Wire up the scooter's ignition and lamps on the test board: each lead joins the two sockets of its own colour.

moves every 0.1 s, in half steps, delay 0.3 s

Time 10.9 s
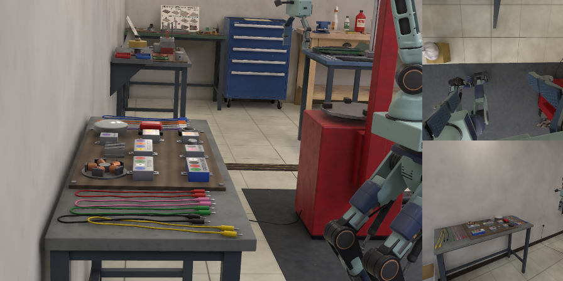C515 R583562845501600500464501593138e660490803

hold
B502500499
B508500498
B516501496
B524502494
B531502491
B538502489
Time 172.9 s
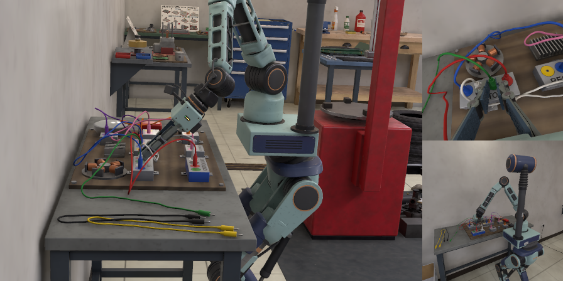C515 R462621664432573494489498599018e511502725

R526462503498502498500
R536438504499502492500
R540422504499502488500
R540412500498506480500
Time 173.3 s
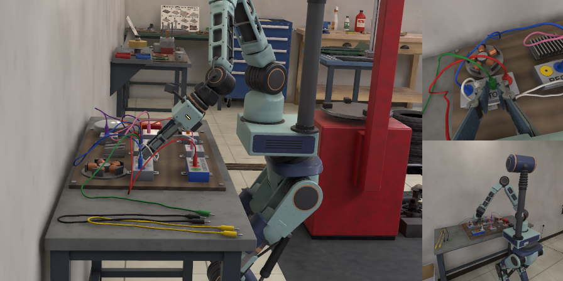C515 R463619664432573494489498599018e512501726

R539412494497508472500
R535430475495508467500
R530458459495508465500
R524482444496508463500
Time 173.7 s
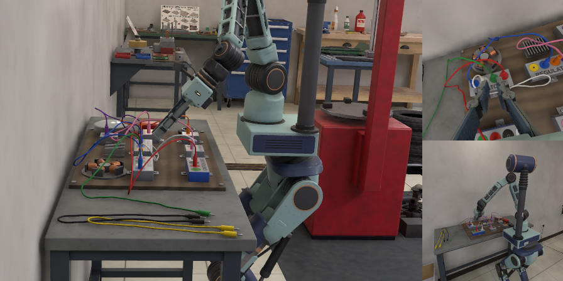C515 R471603665439579495492501600018e524493736

R518500440494508463500e430528473
R516508437494508463500
R514508439495508465500
R517508435494510463500
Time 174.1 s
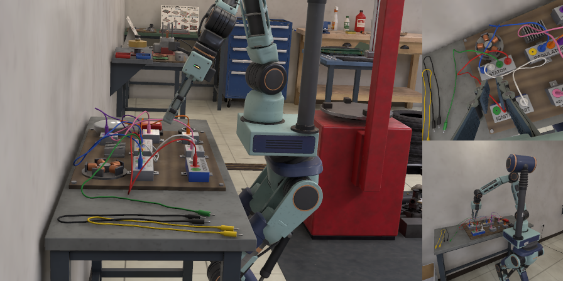C515 R478592657460591495499505600018e524492739

R519508436494510463500
R517508435494508463500
R517508435493508465500
R514510439493510465500
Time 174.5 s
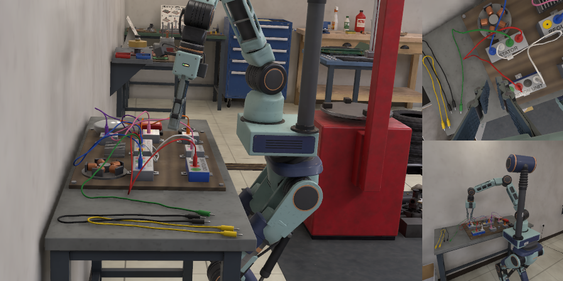C515 R482593643486599493508508599018e508501731

R516510439493508465500e450564459
R517510435493508465500e452570457
R516510437493510465500
R516510437493510465500
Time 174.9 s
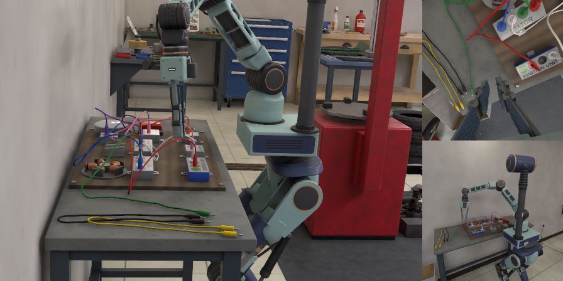C515 R485595629512599489517509598018e496513722

R516512439493508465500
R516518439494508463500
R514526441493510465500
R509552451493510467500
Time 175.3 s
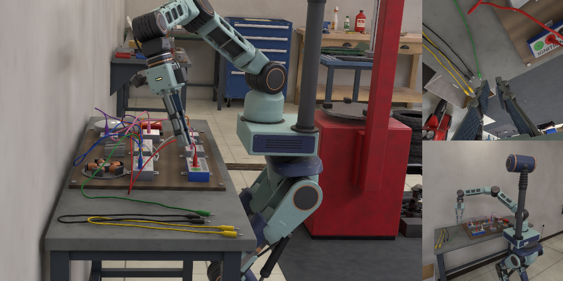C515 R489597616537592483526507596018e488528711

R506576460495508469500
R500584476496506478500
R497578488497504486500
R496562496497502492500
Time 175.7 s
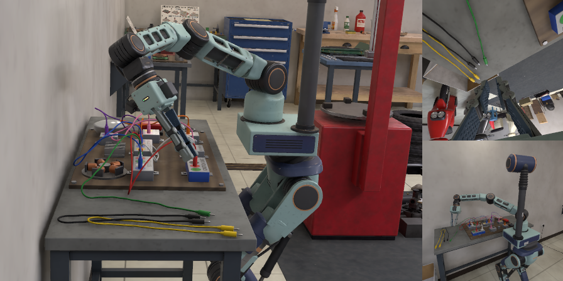C515 R492604603558578477534503594018e485547700

R498542498498502496500
R498520500
hold
R500500500500500500500
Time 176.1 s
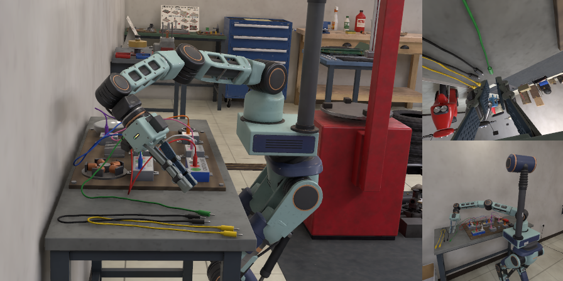C515 R492620599567569474537500593018e483563696

hold
R502502498
R513510493
R523522488
R527526489500498500500
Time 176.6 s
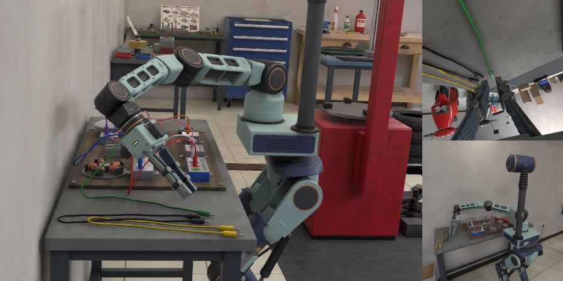C515 R491623600568568473537500593018e483564696

R525526490
R521522492
R519520492
R515520493
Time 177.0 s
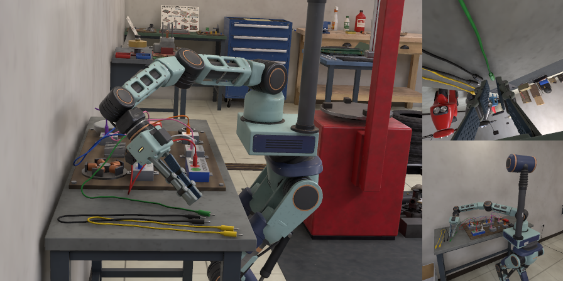C515 R496627598568568473537500593018e484565695

R513518495
hold
hold
R502504498500500500482
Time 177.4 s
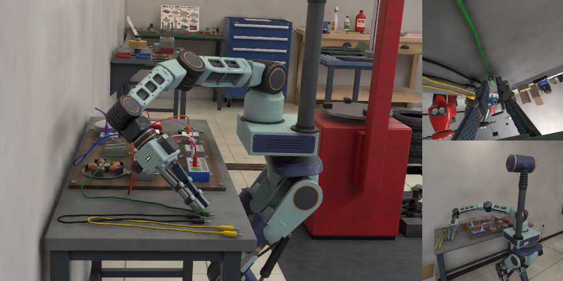C515 R500631596568568473536500593018e484567695

hold
hold
hold
hold
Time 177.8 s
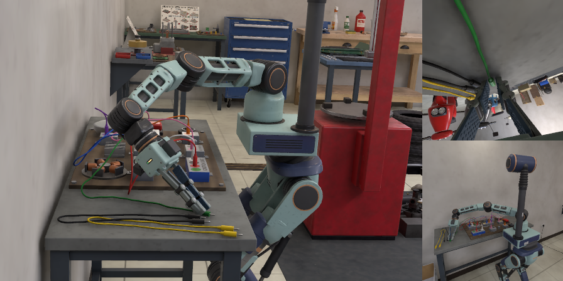C515 R500632596568568473536500593017e484567694

hold
hold
hold
R502480500502500504500e495488508
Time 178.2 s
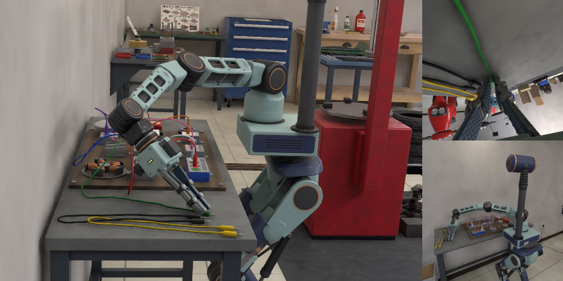C515 R501632596568568473536500593011e484567694

R504454502503500508500e497464510
R504426504503498512500e507438509
R504412504505498515500
R505400507506498517500
R507396511506498519500
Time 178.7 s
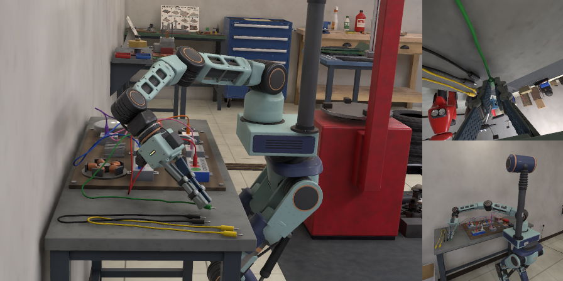C515 R501626596565571474536500593011e484563696

R508400519508498523500
R507410529509498529500
R504438541511498533500
R501466546513498535500
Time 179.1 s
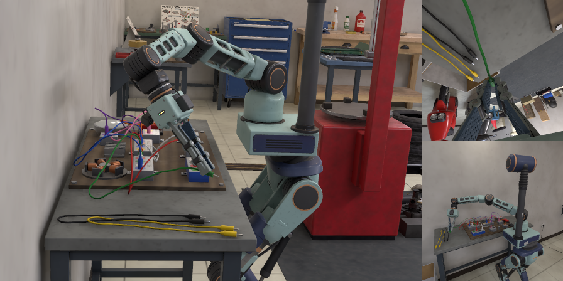C515 R502604598555580478535501594011e489547697

R499484550513498535500
R499494550513496535500e531442529
R499498552513496535500e533448527
R499498552513498535500
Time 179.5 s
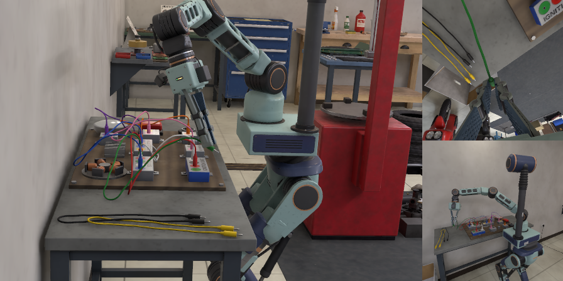C515 R503593607533593486534503594011e496528702

R501496550513498535500
R499498552513498535500
R497498552513498535500
R499498554513498535500
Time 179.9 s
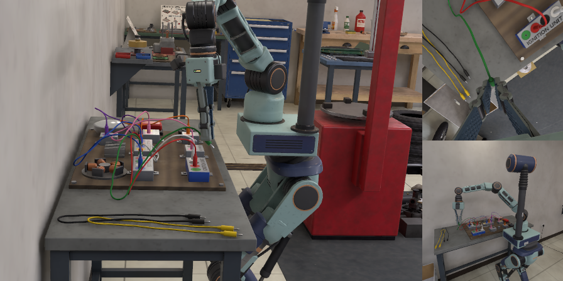C515 R503592618507600495531503595011e504515709

R499500552513498535500
R497500552513498535500
R497500552513498535500
R499500552513498535500
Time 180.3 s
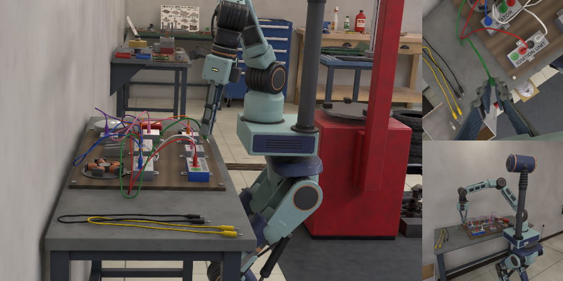C515 R502592630480598503528503596011e515506713

R499506552513498535500
R497516550511498533500
R496544544511498531500e512508481
R499570534509500527500
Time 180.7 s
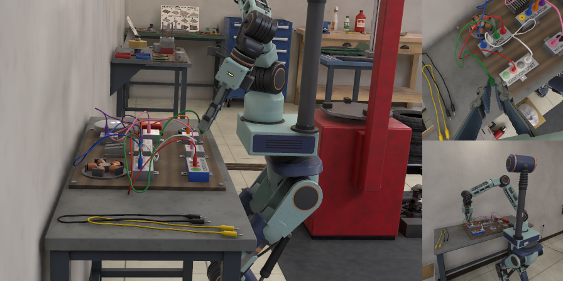C515 R501592642455588511526502597011e525500716

R500582518506500517500
R501576506503500508500
R500560502
R500542500
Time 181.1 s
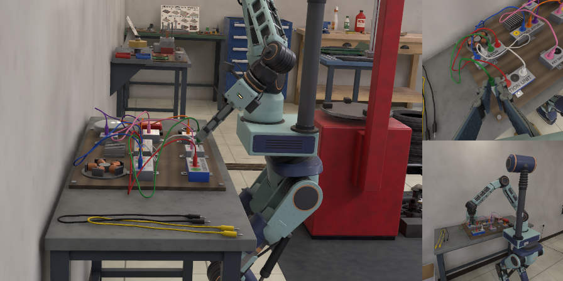C515 R501603650436575516525500597011e528502712

R502520500500498500500
hold
R500500500
hold
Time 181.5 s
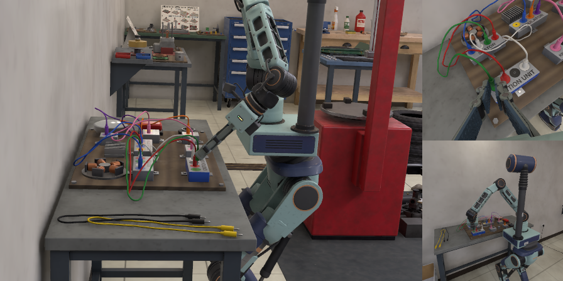C515 R501615651434574517524500597011e527507704

hold
hold
R496504502502500500500
R494508503504500500500
R494510503
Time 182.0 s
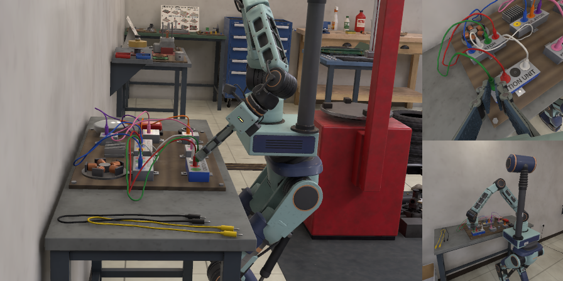C515 R501615651434573516524500597011e528507704

R498510500
R500510500
R500510500
R500512500
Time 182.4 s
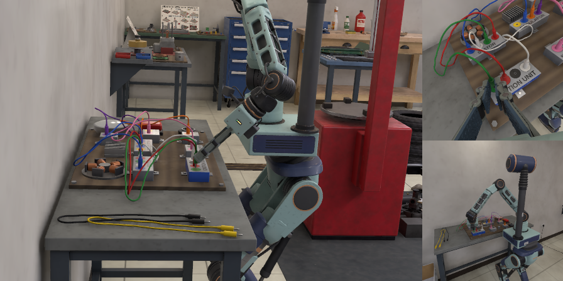C515 R500616651434573518524498597011e527508703

R500516500
R500516500
R500518500
R500518500
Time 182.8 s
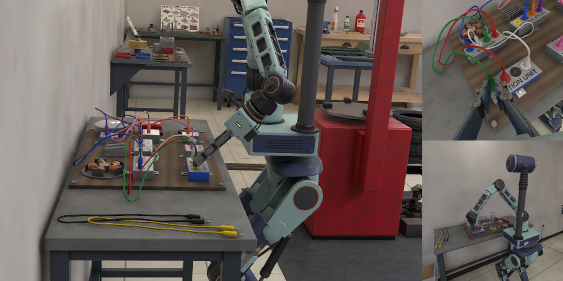C515 R500618651434573517524499597011e527509702

R500522500
R500524500
R500522500
R500520500
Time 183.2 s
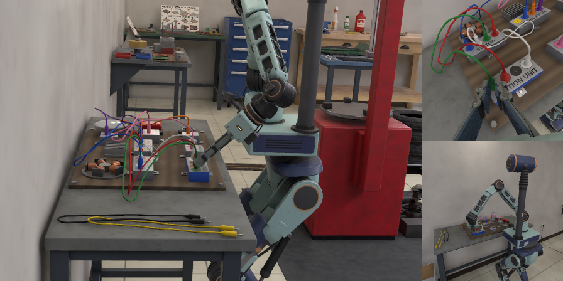C515 R500620651433572517524499597011e527510700

hold
hold
R500510500
R500502500501500494510
R500500500500500496507
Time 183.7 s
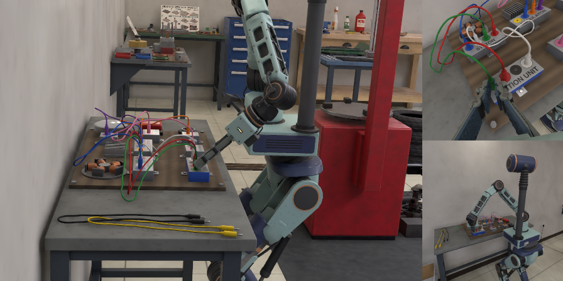C515 R500621651432571517524499597011e527511699

hold
hold
R502496500
R512482497498500498500
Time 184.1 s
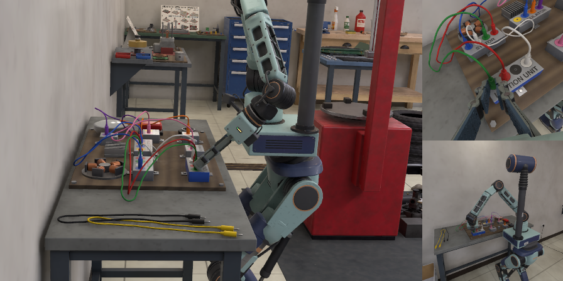C515 R500621651433572518524498597018e527511700

R525462492
R535438489497502494500e507476527
R539424490495504489500
R535412489492506481500
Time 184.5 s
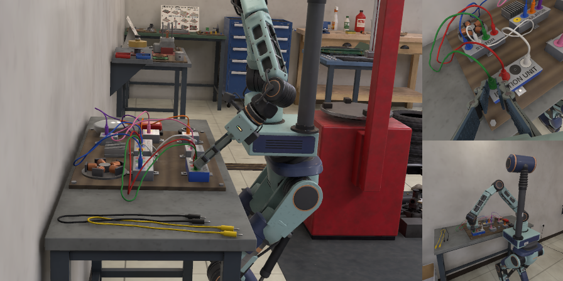C515 R501619651434573517524498597018e527510701

R532410483488506475516
R517428472487506473500
R504454460485508470500
R491482451485508468500
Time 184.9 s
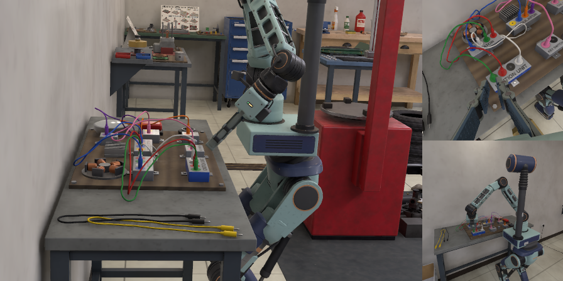C515 R509604648441579516526501597018e529503710

R483498446483508468500
R480506444483508468500
R480506444483508468500
R480508444483508468500
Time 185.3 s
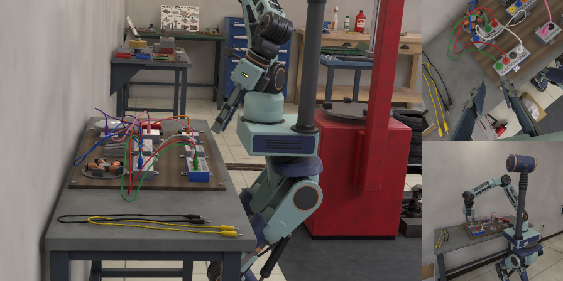C515 R511592640461591509532505595034e527500716

R478508443483508468500e442530492
R477508447483506468500
R477508445481508466500
R479508446483508468500
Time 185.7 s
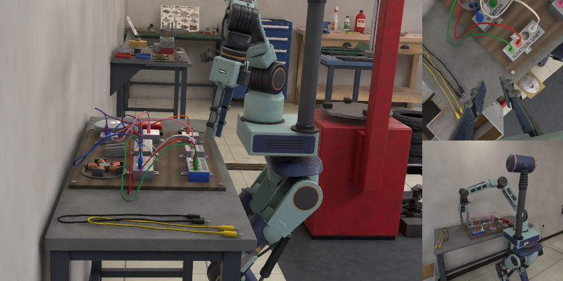C515 R506594628485599499540507591034e517504714

R479508446483508468500
R479510446483508468500
R477510445481508468500
R477510445481508468500
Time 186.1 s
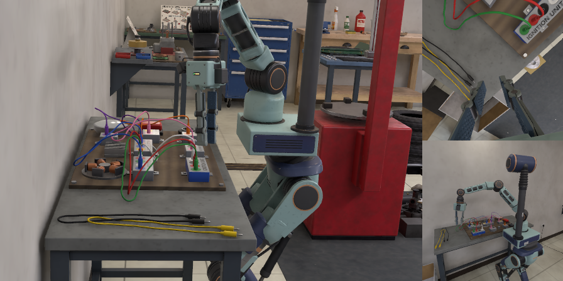C515 R502595616509599487547508588034e505513711

R479512448483508468500
R479518448483508468500
R479528448483508468500
R479552454483508470500
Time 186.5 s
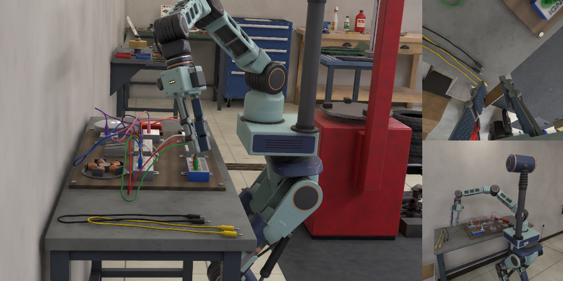C515 R497597604531591473554506584034e494525708

R480576460484508474500
R484584474488506481500e465584492
R489578485491504487500
R493562493495502491500
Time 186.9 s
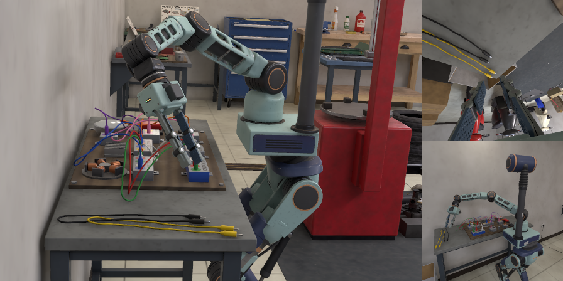C515 R493604593549578461560502580034e486541703

R496540496496502496500
R498522498
hold
hold
